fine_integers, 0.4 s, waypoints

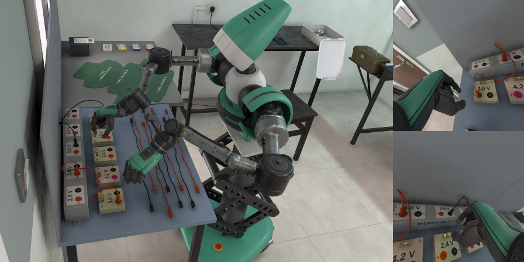R 626 19 137, 25 4 -97, 81 -55 18, 10, tips 15 29 124, 15 64 125, 6 44 74, -10 40 66, -22 40 59. L 541 288 143, 17 -6 -98, -88 -46 -12, 10, tips 15 -29 125, 15 -64 125, 7 -44 74, -10 -40 66, -21 -39 59. Base. Camera 677 1140 972, -29 -76 -58, -95 28 12
62648,1863,13673,26737,14409,3656,1007,1471,2887,12415,1517,6410,12503,585,4378,7393,-1005,4031,6596,-2163,3951,5938,54058,28826,14285,-26383,16124,-2684,958,1452,-2916,12465,1524,-6382,12513,656,-4366,7417,-992,-3995,6575,-2114,-3942,5925,0,0,0

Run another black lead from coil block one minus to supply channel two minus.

55451,-9544,13224,23414,15912,-1594,1038,1468,2888,12423,1492,6448,12504,569,4370,7394,-1008,4037,6527,-2139,3943,5873,51053,28898,13746,-23006,16956,2013,1001,1530,-2839,12489,1529,-6489,12560,652,-4357,7416,-996,-3987,6573,-2171,-3914,5919,0,-3,-2
